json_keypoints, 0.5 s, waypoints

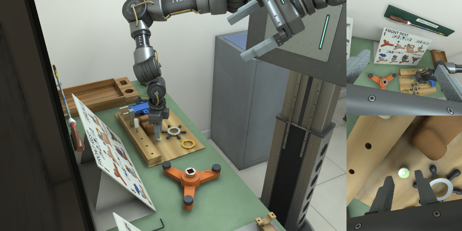R 372 -390 53, 0 0 -100, -82 -57 0, 36. L 482 27 590, 51 -65 -56, -57 -75 34, 110. Base. Camera 1062 406 843, -58 -59 -56, -71 71 -2
{"right": {"points": [371.2, -390.0, 172.7, 394.4, -374.6, 52.7, 348.6, -406.4, 52.7]}, "left": {"points": [420.9, 104.7, 657.7, 445.1, -21.9, 612.8, 519.4, 75.0, 568.1]}, "base": [0.0, 0.0, 0.000]}

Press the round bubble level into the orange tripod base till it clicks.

{"right": {"points": [371.7, -390.4, 145.2, 394.9, -374.0, 25.3, 349.1, -405.7, 25.1]}, "left": {"points": [421.0, 104.6, 657.7, 445.2, -21.9, 612.8, 519.5, 75.0, 568.1]}, "base": [-0.1, 0.0, 0.000]}
